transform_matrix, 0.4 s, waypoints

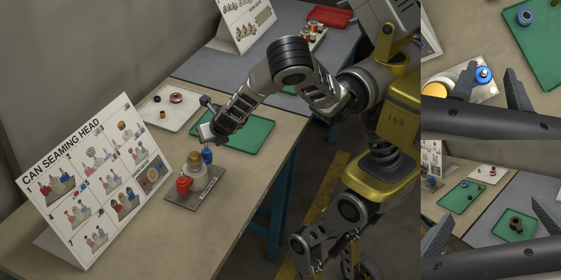R 373 -266 323, 50 80 -34, 86 -50 9, 110. L 324 411 141, 60 -15 -79, -25 -97 0, 39. Base. Camera -478 1060 1004, 59 -48 -65, -64 -77 -1
right matrix: 0.098 0.861 0.499 0.373 0.341 -0.500 0.796 -0.266 0.935 0.092 -0.343 0.323; gripper: 0.110
left matrix: 0.762 -0.248 0.599 0.324 -0.196 -0.969 -0.153 0.411 0.618 -0.001 -0.786 0.141; gripper: 0.039
base: 0.000 0.000 0.000

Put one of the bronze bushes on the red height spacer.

right matrix: 0.098 0.862 0.498 0.373 0.341 -0.499 0.796 -0.266 0.935 0.092 -0.343 0.323
left matrix: 0.723 -0.350 0.596 0.381 -0.271 -0.937 -0.221 0.350 0.635 -0.002 -0.772 0.136
